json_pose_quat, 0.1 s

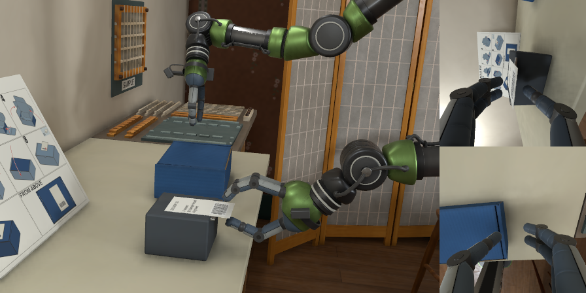R 690 -263 940, 0 -2 -100, 6 -100 2, 37, tips 0 -27 145, 12 26 147, -12 27 147. L 526 217 879, 99 -1 -14, -14 0 -99, 33, tips 0 25 146, 12 -24 146, -12 -24 147. Base. Camera 446 1099 1209, 12 -96 -24, -99 -14 6
{"right": {"position": [0.690, -0.263, 0.940], "rotation": [0.009, 1.000, 0.030, 0.000], "gripper": 0.037, "thumb": [0.000, -0.027, 0.145], "index": [0.012, 0.026, 0.147], "middle": [-0.012, 0.027, 0.147]}, "left": {"position": [0.526, 0.217, 0.879], "rotation": [0.462, -0.531, 0.536, -0.465], "gripper": 0.033, "thumb": [0.000, 0.025, 0.146], "index": [0.012, -0.024, 0.146], "middle": [-0.012, -0.024, 0.147]}, "base": [0.000, 0.000, 0.000]}

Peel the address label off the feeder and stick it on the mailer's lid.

{"right": {"position": [0.690, -0.263, 0.941], "rotation": [0.008, 1.000, 0.030, 0.001]}, "left": {"position": [0.534, 0.217, 0.878], "rotation": [0.461, -0.532, 0.537, -0.465], "thumb": [0.000, 0.026, 0.146], "index": [0.012, -0.025, 0.146]}}
